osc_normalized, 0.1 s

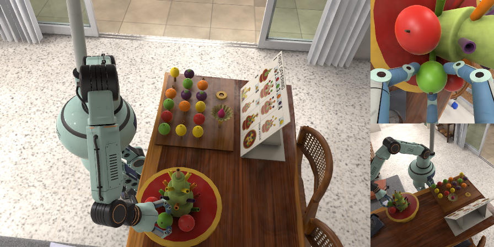R 59 -560 950, 59 8 -80, 75 -41 52, 44, tips 0 -30 146, 25 14 145, -26 15 146. Base. Camera -29 -1016 1997, 21 60 -77, 95 -32 1

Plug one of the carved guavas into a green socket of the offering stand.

[0.000, 0.000, 0.000, 0.000, 0.000, 0.000, 0.37, 0.000, -0.024, 0.003, 0.026, 0.016, 0.004, -0.023, 0.016, 0.004, 0.000, 0.000, 0.000]
